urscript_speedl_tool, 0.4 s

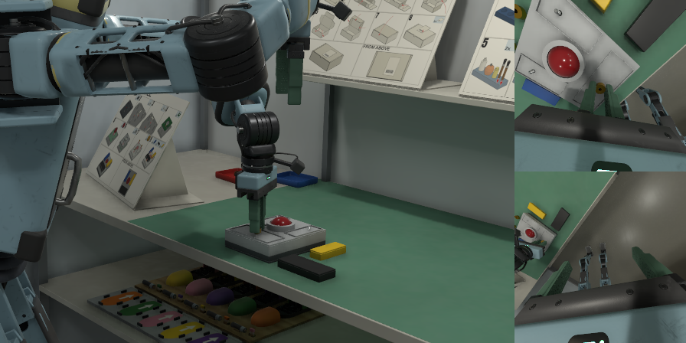R 55 190 1355, 0 100 0, 13 0 -99, 110. L 11 521 1681, 1 100 1, -38 1 -93, 17. Base. Camera 1362, 0 23 97, 100 -2 0

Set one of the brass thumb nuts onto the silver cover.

speedl(in_tool([0.000, 0.000, 0.000, 0.00, 0.00, 0.00]), a=5) # right
rq_move(0) # right
speedl(in_tool([0.000, 0.000, 0.000, 0.00, 0.00, 0.36]), a=5) # left
rq_move(227) # left
set_base([0.000, 0.000, 0.000])
